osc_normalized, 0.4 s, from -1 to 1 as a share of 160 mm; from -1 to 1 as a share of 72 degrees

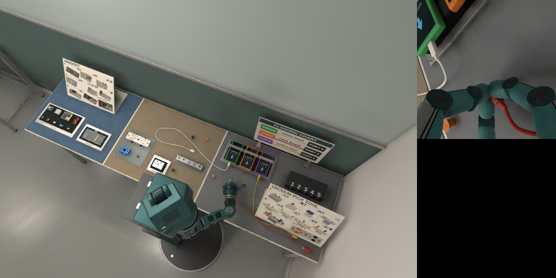R 176 364 44, -19 63 -75, 23 -71 -66, 0, tips 0 -3 150, 10 6 151, -8 5 151. Base. Camera 286 -122 1848, -18 36 -91, 92 38 -3

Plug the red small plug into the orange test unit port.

[-0.304, -0.270, 0.169, -0.068, -0.025, 0.124, 0.98, 0.000, 0.000, 0.000, 0.000, 0.000, 0.000, 0.000, 0.000, 0.000, 0.000, 0.000, 0.000]
